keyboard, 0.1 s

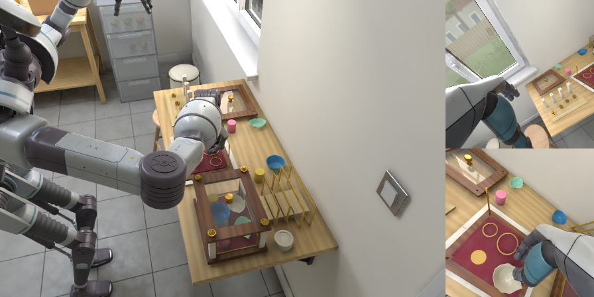R -62 973 1008, -47 87 -16, 83 50 25, 17, tips 21 39 153, 34 77 154, 9 77 154. L -398 623 1526, 0 100 0, -97 0 -25, 119, tips 21 14 152, 31 -129 154, 6 -130 154. Base. Camera 1067, 1 70 72, 100 -1 0

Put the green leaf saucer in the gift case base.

-
